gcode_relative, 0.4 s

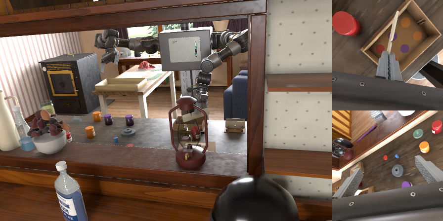R 446 -428 391, 80 14 -58, -12 -91 -39, 110. L 504 111 112, 17 -25 -95, -88 -47 -3, 2. Camera 2031 355 753, -89 -25 -37, -23 97 -10

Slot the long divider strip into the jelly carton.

T2 G91 G1 X-5.7 Y-22.5 Z-1.8 A-0.3 B0.8 C-16.0 S0.2
